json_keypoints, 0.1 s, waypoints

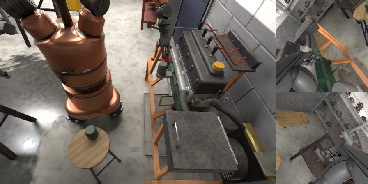R 510 -121 983, 0 0 -100, 100 0 0, 81, tips 13 -10 103, 18 89 104, 3 90 105, -11 90 102. L 190 520 807, 1 0 -100, -100 5 -1, 81, tips 13 20 98, 17 -99 98, 3 -101 98, -10 -100 96. Camera 835 194 1303, -59 18 -79, 23 97 5
{"right": {"points": [510.2, -121.6, 1103.0, 460.0, -121.5, 982.9, 560.6, -121.5, 983.0], "thumb": [12.5, -10.3, 103.3], "index": [17.8, 89.0, 104.3], "middle": [3.3, 89.6, 105.3], "ring": [-10.6, 89.9, 102.2]}, "left": {"points": [189.7, 520.4, 926.9, 140.2, 522.7, 806.7, 240.6, 517.9, 807.2], "thumb": [13.1, 20.3, 97.8], "index": [17.5, -99.3, 97.8], "middle": [3.3, -101.2, 98.1], "ring": [-10.4, -100.0, 96.1]}}

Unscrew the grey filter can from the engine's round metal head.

{"right": {"points": [510.2, -123.8, 1104.5, 459.9, -123.8, 984.5, 560.5, -123.8, 984.5]}, "left": {"points": [178.9, 537.4, 898.6, 128.6, 537.4, 778.6, 229.2, 537.4, 778.6], "thumb": [12.1, 20.3, 97.8], "index": [17.5, -97.3, 99.8], "middle": [3.3, -98.2, 101.1], "ring": [-10.4, -98.0, 97.1]}}
